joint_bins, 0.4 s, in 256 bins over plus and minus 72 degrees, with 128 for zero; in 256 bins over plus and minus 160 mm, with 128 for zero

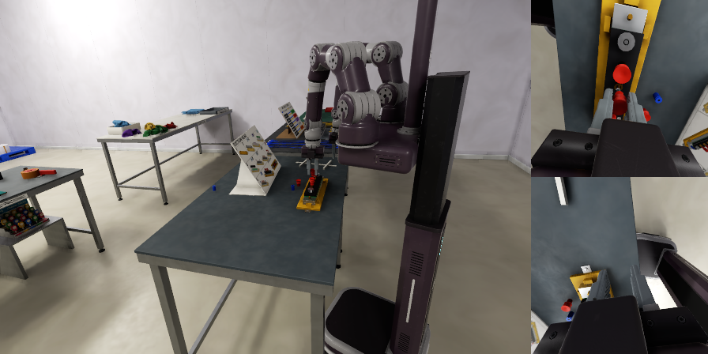R joints 16 16 55 103 0 6 54, 318 -262 122, 0 0 -100, -94 -34 0, 34. L joints -37 27 45 94 -2 13 148, 328 -9 118, 1 0 -100, 94 33 1, 22. Torso joints 866. Base. Camera -248 1032 569, 59 -72 -36, -79 -61 -7

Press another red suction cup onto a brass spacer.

128 128 128 128 128 128 127 92 127 130 128 126 127 128 131 58 128 128 128 128
